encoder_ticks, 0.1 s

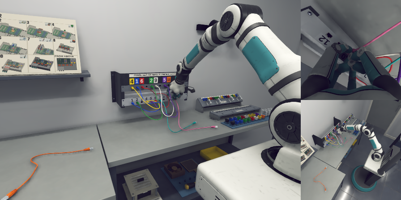R joints 10 40 81 0 28 -92, 802 -129 1027, 51 -9 -86, 14 99 -2, 5, tips 0 -7 142, -14 5 115, 8 8 137, -2 14 138, 20 7 90. Torso joints 703. Base. Camera -78 449 1308, 87 -40 -27, -41 -91 2
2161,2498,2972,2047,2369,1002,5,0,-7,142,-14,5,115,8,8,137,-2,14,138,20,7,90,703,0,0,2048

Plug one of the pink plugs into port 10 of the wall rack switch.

2161,2491,2981,2048,2375,1001,0,0,7,131,-18,6,107,2,-1,130,-2,6,134,20,7,93,703,0,0,2048
